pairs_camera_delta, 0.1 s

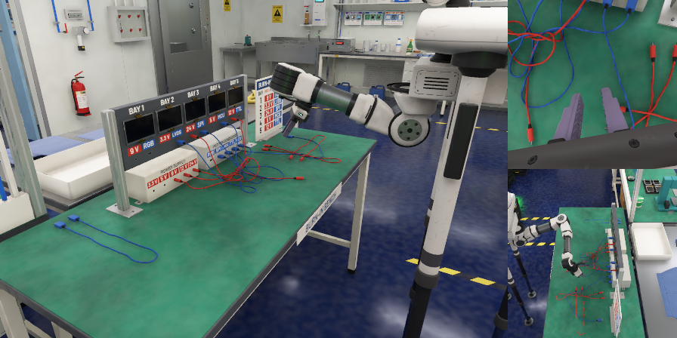R 129 -149 1491, -49 79 37, 2 -41 91, 26. Base. Camera 587, -1 -92 -39

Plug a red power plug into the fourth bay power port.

position x=+13 y=+5 z=+11 rotation rx=+0.1 ry=-8.9 rz=-4.5 | base forward=+0 left=+0 turn_left=+0.0
